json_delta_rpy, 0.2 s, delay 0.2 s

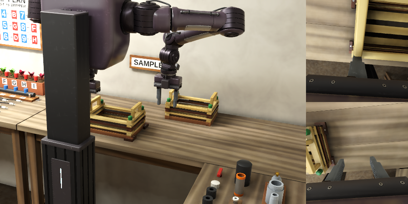R 281 -245 970, 0 0 -100, 2 -100 0, 61. L 210 106 920, 0 0 -100, 2 -100 0, 0. Base. Camera -1244 -744 1535, 89 33 -33, 36 -93 4

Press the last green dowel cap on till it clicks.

{"right": {"position": {"x": 0.8, "y": 0.0, "z": -0.3}}, "left": {"position": {"x": 0.8, "y": 0.6, "z": 17.8}}}
